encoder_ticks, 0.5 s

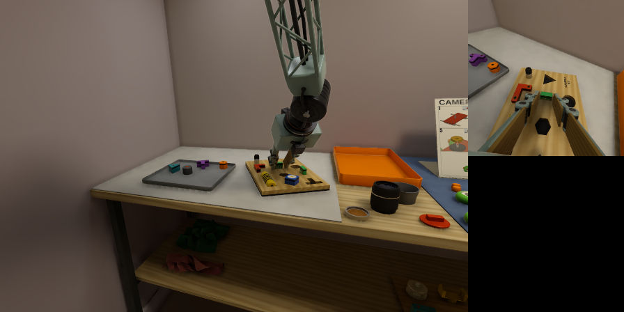R joints 14 63 77 86 26 -116, 1155 -122 49, 64 30 -71, 43 -90 1, 39. Torso joints 144. Base. Camera 323 -232 327, 91 31 -29, 32 -95 -4
2205,2766,2926,3032,2345,725,39,144,0,0,2048

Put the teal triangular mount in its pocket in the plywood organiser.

2195,2742,2930,2973,2340,781,57,144,0,0,2048
